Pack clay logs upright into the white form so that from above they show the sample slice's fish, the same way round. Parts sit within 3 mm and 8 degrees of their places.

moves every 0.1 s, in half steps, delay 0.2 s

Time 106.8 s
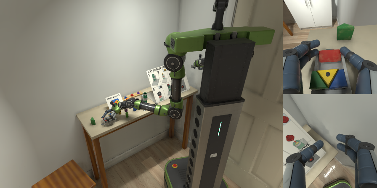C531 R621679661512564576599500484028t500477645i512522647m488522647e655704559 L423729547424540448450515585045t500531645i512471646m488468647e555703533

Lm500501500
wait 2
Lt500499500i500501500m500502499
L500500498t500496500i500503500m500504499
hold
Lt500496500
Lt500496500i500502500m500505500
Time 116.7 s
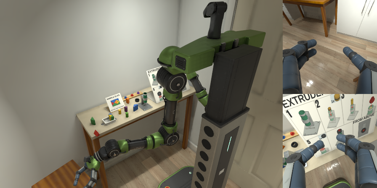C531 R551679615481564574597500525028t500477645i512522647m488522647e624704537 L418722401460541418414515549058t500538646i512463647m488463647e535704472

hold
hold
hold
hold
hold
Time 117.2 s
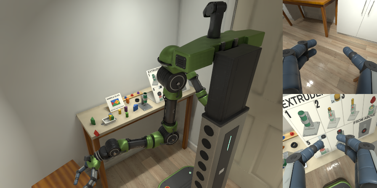C531 R551679617481564574597500525028t500477645i512522647m488522647e624704537 L418721402460541418414515549058t500538646i512463647m488463647e535704472

hold
hold
hold
L503498515499510504500t500497500i500503500m500503500
L507498532501520508500t500489500i500511500m500511500
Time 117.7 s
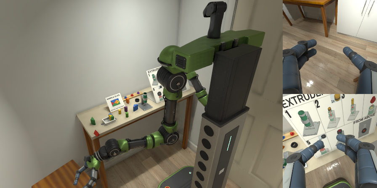C531 R551679617481564574597500525028t500477645i512522647m488522647e624704537 L418721402460541418414515549058t500538646i512463647m488463647e535704472

L510498548500532512500t500488500i500512500m500512500
L510496557502540514500t500488500i500512500m500513500
L510494561503548519500t500496499i500503499m500503499
L512496561504554521500t500497500i500503500m500503500
L511496565508564526500t500498499i500502499m500502499
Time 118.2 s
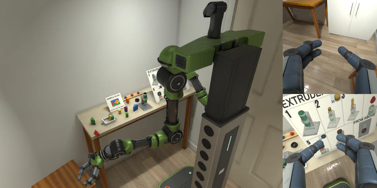C531 R551679617481564574597500525028t500477645i512522647m488522647e624704537 L419721410445538426423510563033t500526646i512475647m488475647e541703475

L509494573511574530500t500495499i500505499m500505499
L508494579516586533500t500499500i500501500m500501500
L507492585522596536500t500497500i500502500m500502500
L507492587528602535500t500500501i500500501m500500501
L509494587533606532500t500496499i500503499m500503499
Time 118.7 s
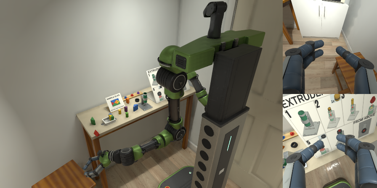C531 R551679617481564574597500525028t500477645i512522647m488522647e624704537 L420722425412531464460494591027t500522645i512479646m488478646e546703480

L509500589538606527500t500501500i500499500m500499500
L508504593541604519500m500499500
L509508611538592513500t500503501
L509514632535576506500
L510522650526560501500
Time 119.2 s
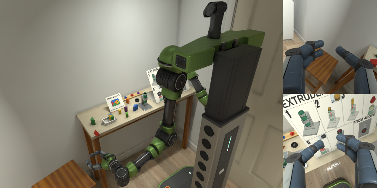C531 R551679616481564574597500525028t500477645i512522647m488522647e624704537 L420721445407512535530470591026t500522645i512479646m488479646e531703468

L510528660519548497500
L510534664514542498500
L510540664513538498500
L509544656509530497500
L509544646506520499500
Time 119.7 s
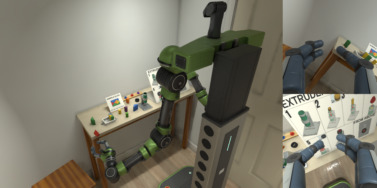C531 R551679617481564574597500525028t500477645i512522647m488522647e624704537 L422726476427502568561457567028t500523646i512478646m488478646e523703465

L509538621
L510530593
L508518556
L505508527
hold
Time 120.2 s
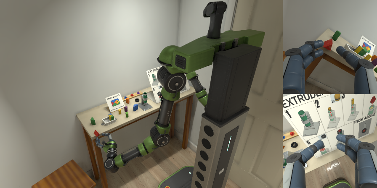C531 R551679617481564574597500525028t500477645i512522647m488522647e624704537 L424734501435500576568455558028t500523646i512478646m488478646e522703468

L502500502
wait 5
L502496500
hold
hold
hold
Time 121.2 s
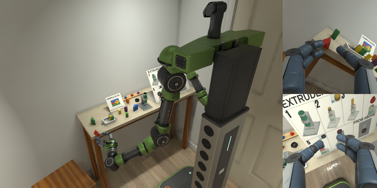C531 R551679616481564574597500525028t500477645i512522647m488522647e624704537 L424735504435500576568455558028t500523646i512478646m488478646e523703469

L500504502
L497512506
L489518514
L482522523
L474516532
L472510534
